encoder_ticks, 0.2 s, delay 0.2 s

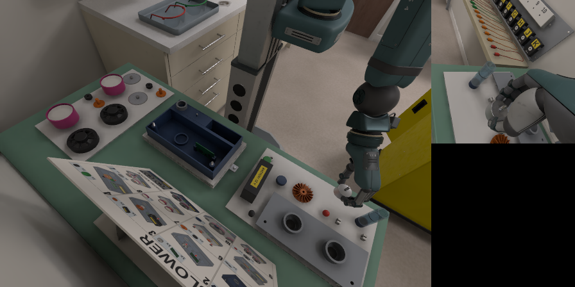R joints 57 44 119 -20 0, 353 -424 86, 0 -1 -100, 54 -84 1, 29, tips 15 25 124, 24 69 126, 6 70 125. Torso joints 738. Base. Camera 159 -796 563, -27 51 -81, 84 54 6
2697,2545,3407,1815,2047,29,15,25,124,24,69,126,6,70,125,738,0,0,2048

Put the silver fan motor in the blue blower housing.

2814,2479,3477,1814,2045,14,16,38,121,23,63,124,6,63,123,738,0,0,2048
